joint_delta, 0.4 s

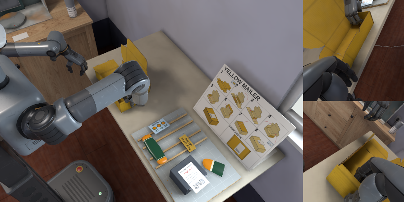R joints 101 36 -146 95 34 18 50, 511 -68 884, 0 -12 -99, 4 99 -12, 3, tips 18 28 125, 24 49 116, 6 47 113, -12 42 107. L joints -6 65 -17 133 56 -68 1, 412 258 949, -17 16 -97, -71 66 23, 36, tips 16 -21 123, 26 -73 125, 6 -73 124, -15 -73 121. Torso joints 756. Base. Camera 21 -731 2019, 41 42 -81, 71 -70 0

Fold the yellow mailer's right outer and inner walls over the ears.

R445520520425358550578497t503533488i499491495m500493494r501495496 L509483451529425450609500t500499500i500500500m500501500r500500500 B500500500
